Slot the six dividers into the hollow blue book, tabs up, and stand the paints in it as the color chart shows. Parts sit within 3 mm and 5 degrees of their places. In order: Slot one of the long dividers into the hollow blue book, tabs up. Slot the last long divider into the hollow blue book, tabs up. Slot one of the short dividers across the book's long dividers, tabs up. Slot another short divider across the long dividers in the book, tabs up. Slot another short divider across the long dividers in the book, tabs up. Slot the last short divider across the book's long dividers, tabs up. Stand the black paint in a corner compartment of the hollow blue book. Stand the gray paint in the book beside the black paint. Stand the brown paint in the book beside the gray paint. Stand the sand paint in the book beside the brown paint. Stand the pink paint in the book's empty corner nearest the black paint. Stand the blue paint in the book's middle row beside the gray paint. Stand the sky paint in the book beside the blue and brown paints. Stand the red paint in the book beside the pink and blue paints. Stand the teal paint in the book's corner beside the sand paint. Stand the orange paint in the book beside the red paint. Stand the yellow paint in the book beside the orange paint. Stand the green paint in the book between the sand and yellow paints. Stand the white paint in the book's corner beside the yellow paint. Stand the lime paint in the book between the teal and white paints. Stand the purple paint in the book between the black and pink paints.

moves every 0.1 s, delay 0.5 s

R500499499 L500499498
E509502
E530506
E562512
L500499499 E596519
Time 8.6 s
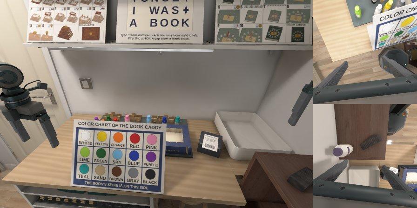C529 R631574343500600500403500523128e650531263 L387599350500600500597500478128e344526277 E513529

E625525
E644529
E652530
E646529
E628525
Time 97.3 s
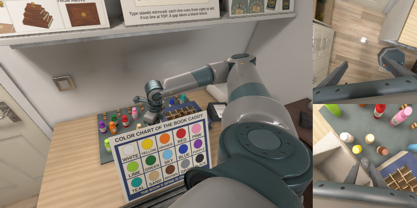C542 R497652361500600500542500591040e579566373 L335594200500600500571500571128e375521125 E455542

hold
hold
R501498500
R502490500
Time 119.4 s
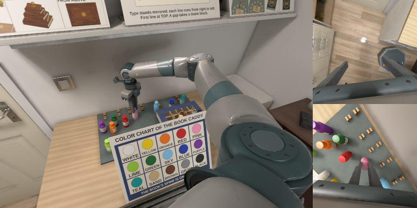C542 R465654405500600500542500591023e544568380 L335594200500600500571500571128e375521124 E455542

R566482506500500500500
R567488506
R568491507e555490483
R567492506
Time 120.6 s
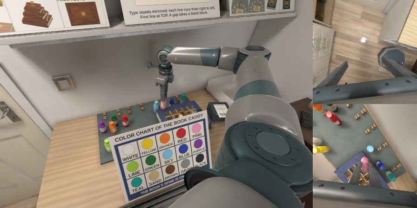C542 R513634410500600500542500591023e588557369 L335594200500600500571500571128e375521124 E455542

R550505504
R533511502
R516511501
hold
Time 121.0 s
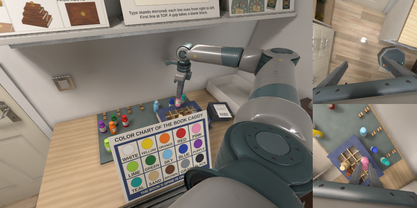C542 R535631412499600500542500591023e603556360 L335593200500600500571500571128e374521125 E455542

hold
hold
hold
hold
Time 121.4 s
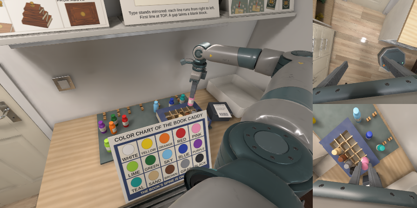C542 R553633414499600500542500591023e611555352 L334593200500600500571500571128e374521125 E455542

hold
hold
R500498499
R500498498
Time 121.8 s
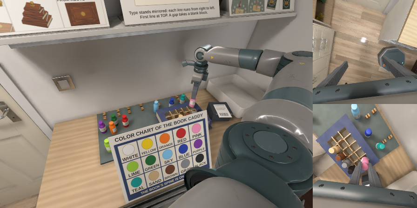C542 R555634414500600500542500591023e612555352 L334594200500600500571500571128e374521125 E455542

hold
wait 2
R500504500
R500511500
R500519500
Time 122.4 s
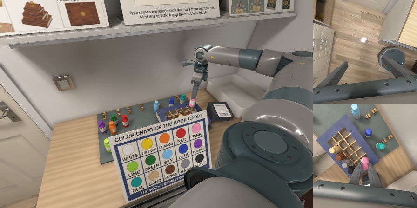C542 R555634414500600500542500591023e612555352 L334594200500600500571500571128e374521125 E455542

R500525499
R500527499
R501525499
R501519499
R500512499500500500517
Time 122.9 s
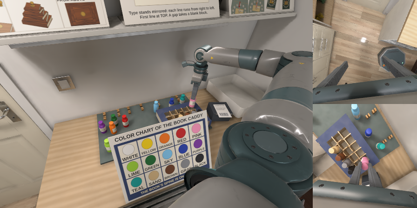C542 R555636414500600500542500591023e612555352 L334594200500600500571500571128e374521125 E455542

R500506499
hold
hold
R501497499
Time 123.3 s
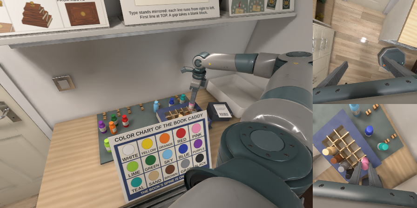C542 R555645414500600500542500591023e610556353 L334593200500600500571500571128e374521125 E455542

R501488499
R499477500
R488468504
R474465510
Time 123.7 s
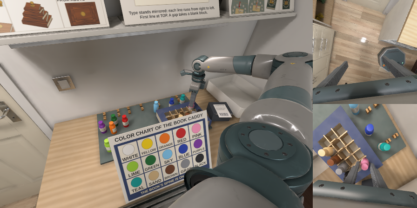C542 R555648414500600500542500591040e610556354 L335594200500600500571500571128e374521125 E455542

R457474518
R445486524e457502535
R438499526
R440508526
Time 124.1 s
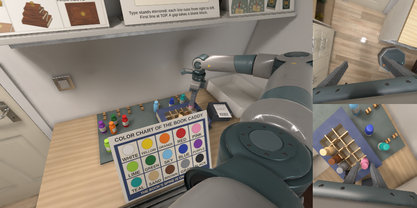C542 R555645414500600500542500591040e610556353 L334594200500600500571500571128e374521125 E455542

R455516518
R473521511
R489516504
R497509501
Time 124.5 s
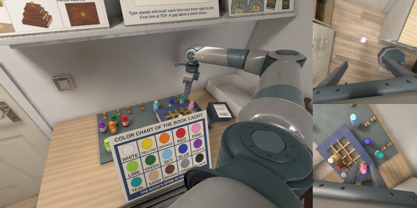C542 R543636420500600500542500591040e602557360 L334594200500600500571500571128e374521125 E455542

hold
hold
hold
R501506500
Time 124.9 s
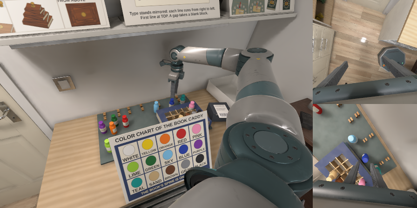C542 R526641427500600499542501591040e587559369 L335594200500600500571500571128e375521124 E455542

R501513500
R501521500
R501524500
R501521499
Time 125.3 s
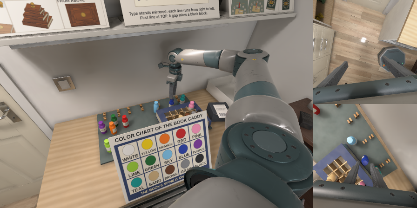C542 R525644428500600500542500591040e585560370 L335594200500600500571500571128e374521124 E455542

R501515499
R500507499
hold
hold
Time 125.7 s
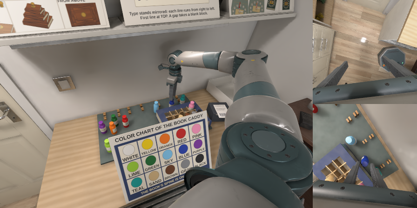C542 R525648428500600500542500591040e585561370 L335594200500600500571500571128e374521125 E455542

R501499499500499500460
hold
hold
hold
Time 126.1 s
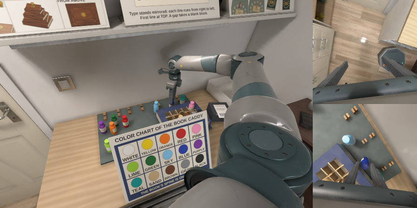C542 R525654428500600500542500591040e584563371 L335594200500600500571500571128e374521124 E455542

R501497500
R501488499
R501475499
R501457497
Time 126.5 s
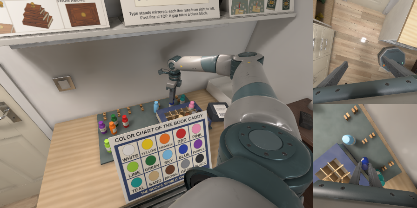C542 R525654428500600500542500591022e584563371 L335594200500600500571500571128e374521124 E455542

R505443494
R514439484
R524445473
R535464461
R543482453
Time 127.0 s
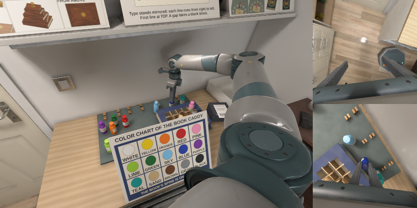C542 R525651428500600500541500591022e585562370 L335594200500600500571500571128e374521124 E455542

R546498448
R545508449
R535516460
R523520473e522500480
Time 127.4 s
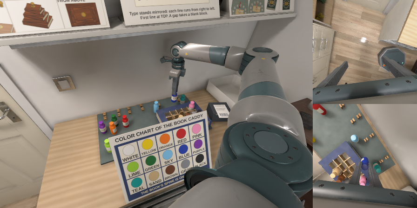C542 R529632424500600501541500591022e592557367 L335594200500600500571500571128e375521124 E455542

R511516486e510502491
Re504502497
hold
hold
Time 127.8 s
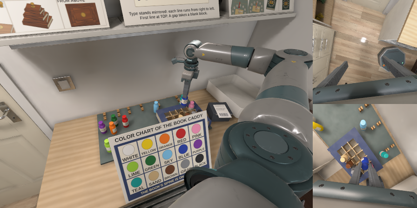C542 R543629408500600501542499591022e609555354 L335594200500600500571500571128e374521125 E455542

hold
hold
hold
R500505499501501500500
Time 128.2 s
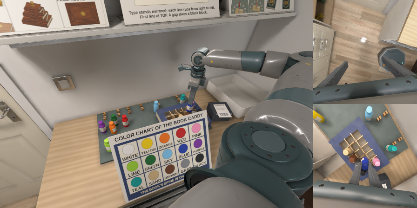C542 R549634401500600500541500591022e615554349 L334593200500600500571500571128e374521125 E455542

R500511499
R501520499
R501524499
R501527499
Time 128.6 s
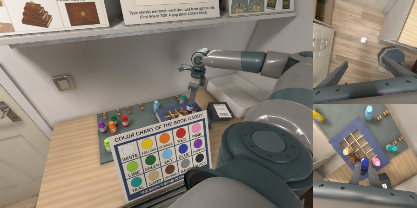C542 R549634401500600500541500591022e615554349 L334593200500600500571500571128e374521125 E455542

R501526499
R501520499
R500513499500500501517
R500506499
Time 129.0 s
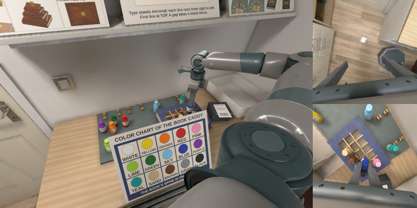C542 R549637401500600500542500591022e615554349 L334593200500600500571500571128e374521125 E455542

hold
hold
R501497499
R501489499
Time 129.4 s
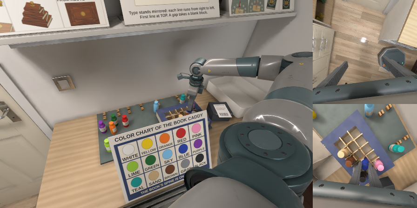C542 R549647401500600500542500591022e613555350 L334593200500600500571500571128e374521125 E455542

R498478500
R489466504
R477461508
R460468515
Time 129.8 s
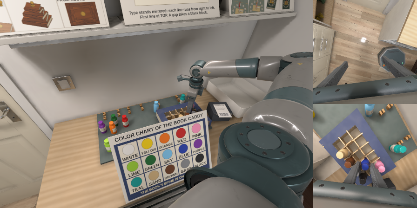C542 R549648401499600500542500591039e613555351 L334593200500600500571500571128e374521125 E455542

R447480520e460504535
R439492523e449503540 Le499497502
R437498524
R437501524
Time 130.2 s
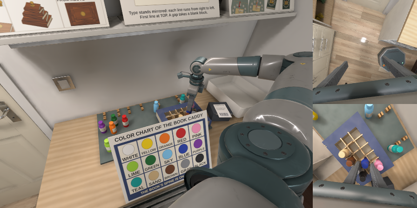C542 R548643401499600500542500591039e614555350 L334593200500600500571500571128e374521125 E455542

R438502523
R439507522
R443513521
R458519516
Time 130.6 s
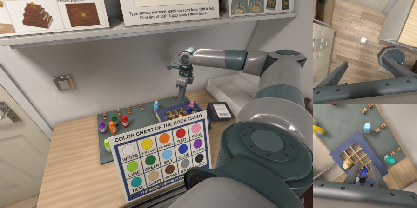C542 R532635408499600500542500591039e602557360 L334594200500600500571500571128e374521125 E455542

R475522509
R491517504501500500500
hold
hold
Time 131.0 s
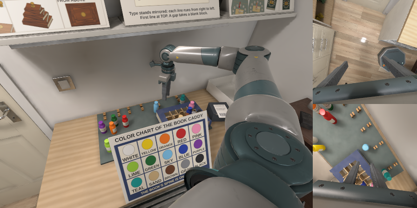C542 R511636416500600500542501591039e583558372 L335594200500600500571500571128e375521125 E455542

hold
R500499499
R500501499
R500506499
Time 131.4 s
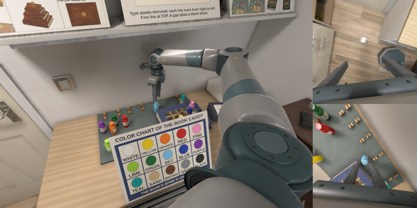C542 R499643420500600500542500591039e571561376 L335594200500600500571500571128e375521124 E455542

R500514499
R500521499e493504502
R500524499
R500521499
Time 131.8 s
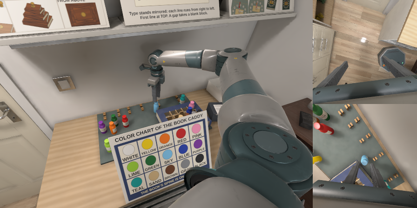C542 R499643421500600500542500591039e571561376 L335594200500600500571500571128e375521124 E455542

R501515499
hold
R502503500
R501500500
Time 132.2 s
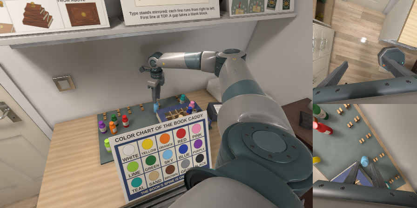C542 R499647420500600500542500591039e570562376 L335594200500600500571500571128e375521124 E455542

R501499500500500500460
R500499499
hold
hold
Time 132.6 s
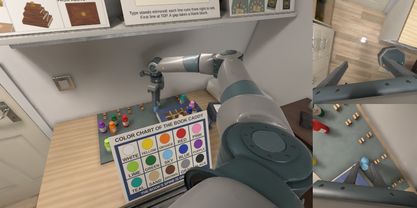C542 R499654420500600500542500591039e569564376 L335594200500600500571500571128e375521124 E455542

R501497499
R501490499
R502479499
R505463497
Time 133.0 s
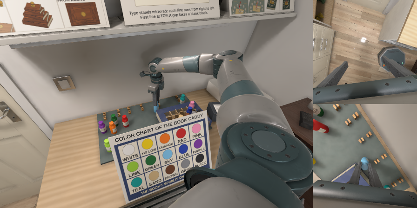C542 R499654420500600500542500591023e569564376 L335594200500600500571500571128e375521124 E455542

R512451493
R523448486
R535453479
R546466473
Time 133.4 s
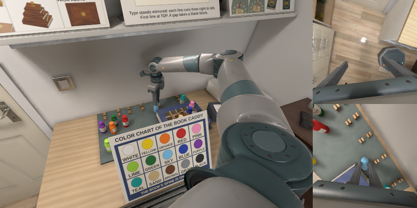C542 R499652420500600500542500591023e569564376 L335594200500600500571500571128e375521124 E455542

R552478470
R557489468
R557495468
R557500468
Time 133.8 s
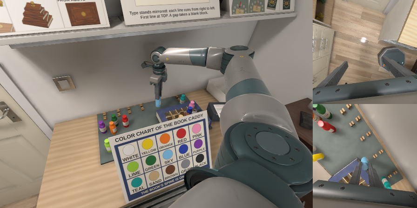C542 R504637418500600501542499591023e575559375 L335594200500600500571500571128e375521124 E455542

R554504469
R541510475
R527514484
R513513492
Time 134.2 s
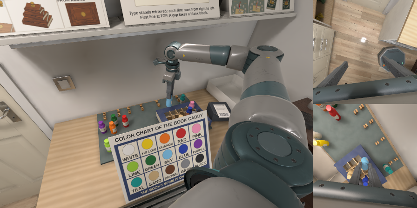C542 R521630408500600501542499591023e592556367 L335594200500600500571500571128e374521124 E455542

hold
hold
hold
hold
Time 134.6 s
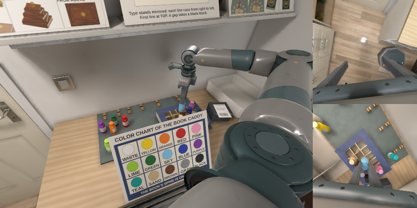C542 R537632399499600501542500591023e609555355 L334594200500600500571500571128e374521125 E455542

hold
hold
R500504499
R500511499
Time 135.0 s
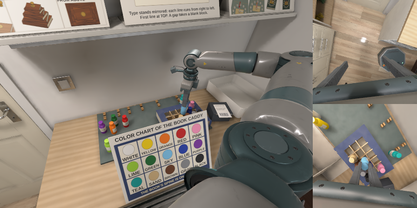C542 R539635398500600500542500591023e611555353 L334594200500600500571500571128e374521125 E455542

R500519499
R501525499
R501527499
R501526499
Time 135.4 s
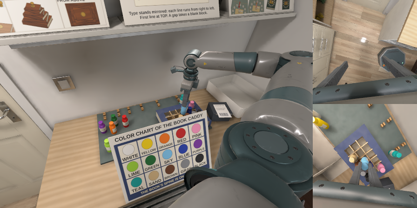C542 R539634398500600500542500591023e611555353 L334594200500600500571500571128e374521125 E455542

R500519500
R500513499500500500517
hold
hold
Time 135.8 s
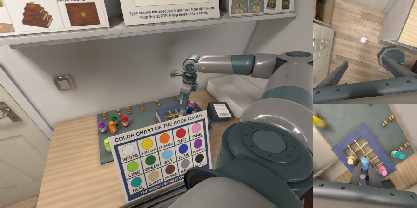C542 R539641398500600500542500591023e610556354 L334594200500600500571500571128e374521125 E455542

R501500499
R501498499
R501490499
R499479499
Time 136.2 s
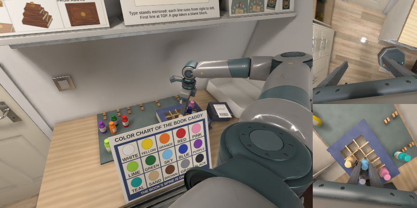C542 R539648398500600500542500591039e609557355 L335594200500600500571500571128e374521125 E455542

R490465499
R479458497
R462464495
R448477493e467500527
R438491493e457501533
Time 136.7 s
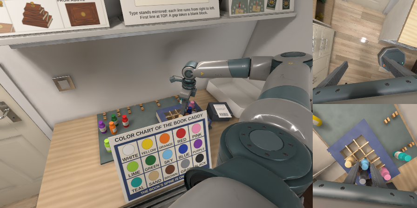C542 R539647397500600500542500591040e609557355 L335594200500600500571500571128e374521125 E455542

R435500493e452502533
R435504493e448502532
R435505492
R435505492
